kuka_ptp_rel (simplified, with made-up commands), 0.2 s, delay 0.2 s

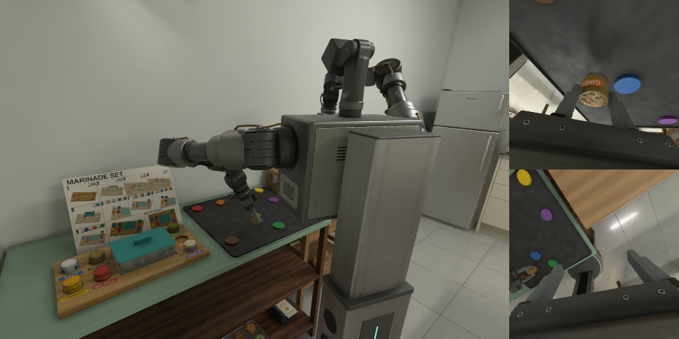R joints 133 25 -129 88 -74 39 145, 561 -279 1179, 0 0 -100, 0 -100 0, 110. L joints 78 41 -103 115 -51 -5 59, 417 146 852, -7 -43 -90, 99 -16 0, 49. Torso joints 764. Base. Camera -565 490 1402, 90 -31 -30, -31 -95 3

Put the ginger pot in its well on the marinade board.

L: PTP_REL {A1 -0.24, A2 6.95, A3 0.12, A4 -0.87, A5 -0.07, A6 3.40, A7 -6.23}
L: GRIP(37.4)
